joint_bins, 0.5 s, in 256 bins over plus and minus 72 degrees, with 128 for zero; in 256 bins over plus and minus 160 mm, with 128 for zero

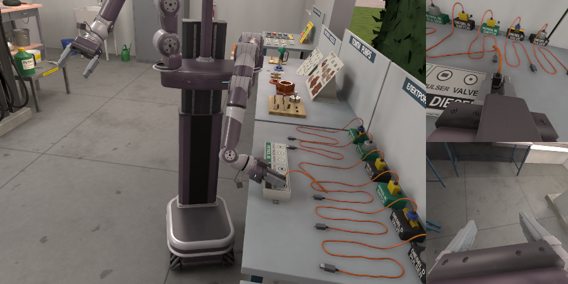R joints 77 -2 22 129 111 32 17, 254 -540 1250, 61 -47 -63, -38 -88 28, 94. L joints -21 93 22 31 105 -74 -35, 562 218 917, 28 89 -37, 95 -30 0, 25. Torso joints 889. Base. Camera 1475 -226 1605, -86 16 -48, 15 99 6

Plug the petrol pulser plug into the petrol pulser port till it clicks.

128 128 128 128 128 128 128 255 126 77 165 162 110 151 156 119 128 128 128 128
